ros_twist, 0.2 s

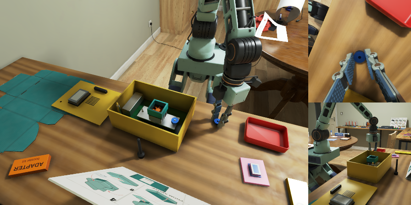R 435 133 27, 1 0 -100, 75 66 1, 26. Base. Camera 905 56 545, -66 -25 -71, -32 95 -4

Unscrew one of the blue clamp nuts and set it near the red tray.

twist: {linear: {x: 0.000, y: 0.001, z: 0.005}, angular: {x: 0.00, y: 0.00, z: 0.00}}
gripper: {position: 0.000}
cmd_vel: {linear: {x: 0.000, y: 0.000}, angular: {z: 0.00}}
